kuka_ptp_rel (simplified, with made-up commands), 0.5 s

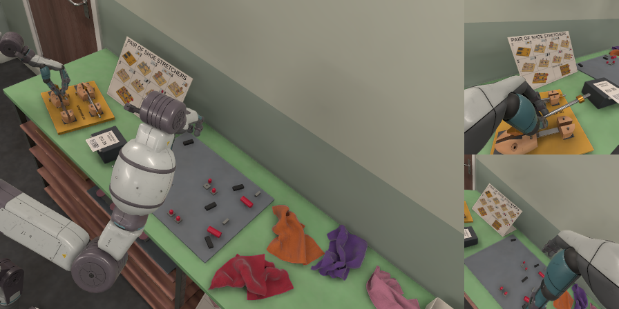R joints 30 67 47 108 75 -111 1, 465 -672 458, 0 0 -100, 100 0 0, 119, tips 21 -14 152, 30 130 154, 6 130 155. L joints 112 52 -108 104 -85 28 -151, 705 91 128, -23 -41 -88, -89 45 2, 2, tips 21 -46 153, 33 -67 155, 10 -68 154. Torso joints 484. Base. Camera -213 -1079 1303, 64 23 -74, 46 -88 13

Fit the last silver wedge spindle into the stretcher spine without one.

R: PTP_REL {A1 -0.10, A2 -0.10, A3 -0.06, A4 0.12, A5 -0.09, A6 0.00, A7 0.03}
L: PTP_REL {A1 -0.52, A2 -0.28, A3 -0.81, A4 -0.80, A5 1.89, A6 -1.17, A7 -2.59}
L: GRIP(0.0)
SET_torso({t1 1.0})
